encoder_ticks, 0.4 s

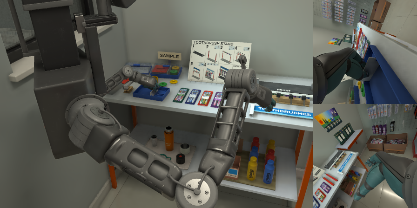R joints 57 51 -37 109 -117 75 -87, 606 -186 342, 18 74 -65, 86 -44 -27, 96, tips 15 -12 123, 21 106 124, 4 106 125, -13 107 122. L joints -9 28 34 96 63 -55 -90, 492 585 38, 51 40 -76, -72 69 -12, 0, tips 15 -38 124, 25 -51 126, 7 -52 126, -10 -43 56. Torso joints 391. Base. Camera 7 -939 871, 26 82 -51, 94 -34 -6
2692,2626,1629,3290,716,2900,1058,96,15,-12,123,21,106,124,4,106,125,-13,107,122,1949,2362,2437,3135,2767,1417,1018,0,15,-38,124,25,-51,126,7,-52,126,-10,-43,56,391,0,0,2048

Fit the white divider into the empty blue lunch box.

2692,2626,1629,3289,716,2900,1058,96,15,-12,123,21,106,124,4,106,125,-13,107,122,1949,2363,2437,3135,2767,1417,1019,19,15,-29,124,26,-63,126,7,-64,125,-10,-42,60,391,0,0,2048
